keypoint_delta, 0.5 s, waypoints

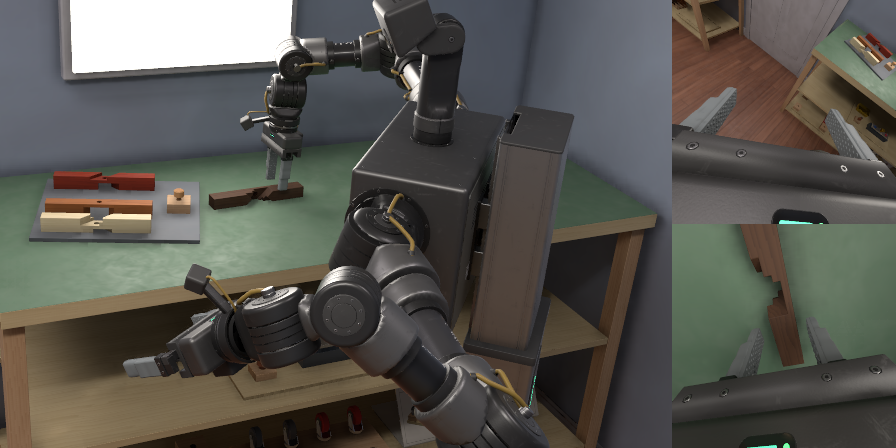R -63 937 2182, -6 100 -3, -47 0 88, 54. L -155 712 1115, -68 50 54, 58 -10 81, 110. Base. Camera 983, 3 43 90, 100 -8 0

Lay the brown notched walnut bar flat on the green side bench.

R500514500500501500500501500 L500500500 B500500500
